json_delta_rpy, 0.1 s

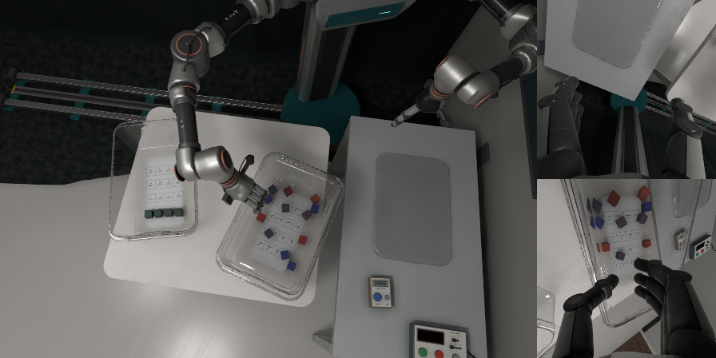R 656 -492 964, 25 34 -91, 54 73 42, 21, tips 0 -20 145, 23 19 146, 0 19 146, -23 19 146. L 515 67 1013, 0 0 -100, 0 -100 0, 126, tips 0 76 145, 23 -74 147, 0 -74 147, -23 -74 147. Base. Camera 963 -510 2010, -33 7 -94, 21 98 0

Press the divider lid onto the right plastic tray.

{"right": {"position": {"x": 9.0, "y": 12.4, "z": -0.6}, "rotation": {"roll": -2.9, "pitch": 2.0, "yaw": -0.1}}}
